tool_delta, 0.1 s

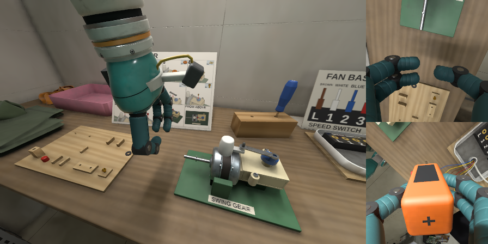R 354 -31 111, 0 100 2, 80 -1 59, 35, tips 0 -26 145, 12 26 146, -12 27 147. L -44 150 185, 12 97 19, -12 21 -97, 17, tips 0 17 130, 12 -17 130, -12 -17 131. Base. Head 5 32. Camera 287, 0 53 85, 100 0 0

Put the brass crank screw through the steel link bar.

R500500499500500500485t500529487i500474490m500475491 L450507509498495490500t500499500i500501500m500500500 E500500
